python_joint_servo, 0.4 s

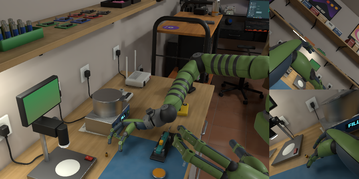R joints 77 79 64 115 4 -58 -20, 696 -425 854, 77 32 -55, 38 -92 0, 31, tips 16 8 146, 15 74 144, 6 34 79. L joints 12 35 8 105 -76 -68 97, 669 75 1226, -5 -100 -1, -92 5 -40, 118, tips 15 27 141, 23 -110 144, 6 -110 144. Torso joints 518. Camera 959 389 1535, -35 -82 -45, -92 39 0
right.servo_j([1.349, 1.381, 1.122, 2.008, 0.073, -1.006, -0.341])
right.gripper.move(0.031)
right.move_thumb(0.016, 0.008, 0.146)
right.move_index(0.015, 0.074, 0.144)
right.move_middle(0.006, 0.034, 0.079)
left.servo_j([0.217, 0.608, 0.139, 1.835, -1.320, -1.181, 1.700])
left.gripper.move(0.118)
left.move_thumb(0.015, 0.027, 0.141)
left.move_index(0.023, -0.110, 0.144)
left.move_middle(0.006, -0.110, 0.144)
torso.move(0.518)

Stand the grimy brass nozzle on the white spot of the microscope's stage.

right.servo_j([1.292, 1.408, 1.109, 1.936, 0.070, -0.996, -0.339])
right.gripper.move(0.023)
right.move_thumb(0.015, 0.013, 0.146)
right.move_index(0.015, 0.068, 0.143)
right.move_middle(0.006, 0.034, 0.080)
